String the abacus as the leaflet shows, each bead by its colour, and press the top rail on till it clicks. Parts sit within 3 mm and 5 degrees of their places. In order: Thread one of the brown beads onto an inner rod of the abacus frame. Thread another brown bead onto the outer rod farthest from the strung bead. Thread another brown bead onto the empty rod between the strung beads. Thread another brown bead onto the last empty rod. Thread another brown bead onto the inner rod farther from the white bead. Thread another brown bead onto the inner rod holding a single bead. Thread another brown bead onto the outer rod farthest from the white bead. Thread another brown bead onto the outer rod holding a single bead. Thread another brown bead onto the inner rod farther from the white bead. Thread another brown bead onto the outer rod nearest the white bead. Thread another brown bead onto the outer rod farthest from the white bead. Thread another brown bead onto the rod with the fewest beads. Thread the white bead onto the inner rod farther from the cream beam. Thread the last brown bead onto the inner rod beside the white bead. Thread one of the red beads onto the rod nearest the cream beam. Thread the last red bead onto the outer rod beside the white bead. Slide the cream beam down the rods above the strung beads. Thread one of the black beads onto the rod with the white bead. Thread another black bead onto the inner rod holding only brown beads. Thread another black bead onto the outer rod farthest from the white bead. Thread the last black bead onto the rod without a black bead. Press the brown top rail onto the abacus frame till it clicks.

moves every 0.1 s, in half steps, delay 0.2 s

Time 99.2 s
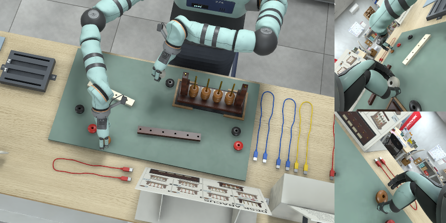C566 R461915414500600500496500400049t513509605i517570606m504571606e449870511 L511891470500600500552501586025t513482605i518445605m503443605e598844478

L585432484501496498500
L597452480e585496501
L604476478500496500500
L607498477
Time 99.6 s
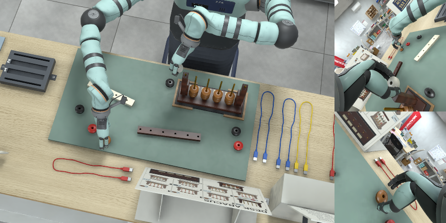C566 R461915414500600500496500400049t513509605i517570606m504571606e449870511 L527874466499600500550500587025t513481604i518445605m503443605e614836479

L607510477501496498500
L604518478
L589518482
L568512487500498497500
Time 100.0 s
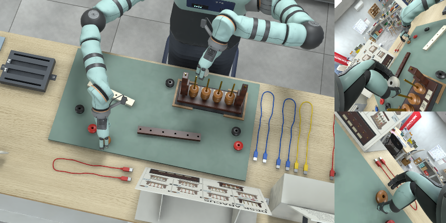C566 R461915414500600500496500400049t513509605i517570606m504571606e449870511 L549872461499600500548501588025t513481604i518446605m503442605e636839481

R500496503 L536506494
hold
Lt502483496
hold
